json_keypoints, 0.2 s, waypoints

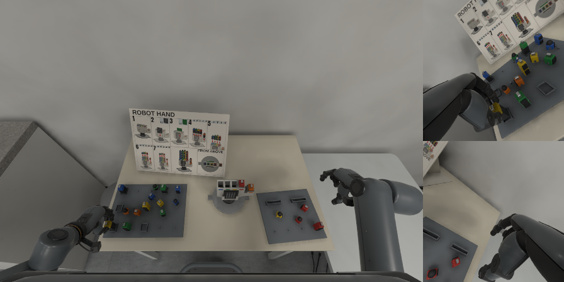R 390 -420 173, -1 1 -100, 100 -1 -1, 46, tips 17 4 124, 27 89 125, 6 44 74, -13 40 66. L 301 384 70, -1 -1 -100, -100 -2 1, 18, tips 17 -29 123, 25 -63 125, 6 -63 124, -13 -40 63. Base. Head 0 53. Camera 125 1 800, 61 0 -79, 0 -100 0
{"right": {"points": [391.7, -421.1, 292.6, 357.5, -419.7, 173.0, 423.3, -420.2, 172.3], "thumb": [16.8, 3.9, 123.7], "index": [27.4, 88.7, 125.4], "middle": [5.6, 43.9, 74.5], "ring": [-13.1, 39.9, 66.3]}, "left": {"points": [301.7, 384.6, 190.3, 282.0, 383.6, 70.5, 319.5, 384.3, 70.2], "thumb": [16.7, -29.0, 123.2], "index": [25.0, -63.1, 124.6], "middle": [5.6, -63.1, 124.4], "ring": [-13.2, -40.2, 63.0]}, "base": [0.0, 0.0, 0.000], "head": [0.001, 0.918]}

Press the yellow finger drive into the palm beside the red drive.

{"right": {"points": [391.8, -421.6, 292.4, 357.3, -420.0, 172.8, 423.6, -420.6, 172.0], "thumb": [16.8, 3.2, 123.7], "index": [27.5, 88.8, 125.4], "middle": [5.6, 43.9, 74.6], "ring": [-13.3, 39.9, 66.4]}, "left": {"points": [305.9, 370.6, 232.2, 293.3, 369.9, 112.3, 316.2, 370.3, 112.1], "thumb": [17.8, -40.4, 120.3], "index": [23.9, -55.8, 123.4], "middle": [5.6, -56.9, 122.3], "ring": [-13.2, -40.2, 60.0]}}
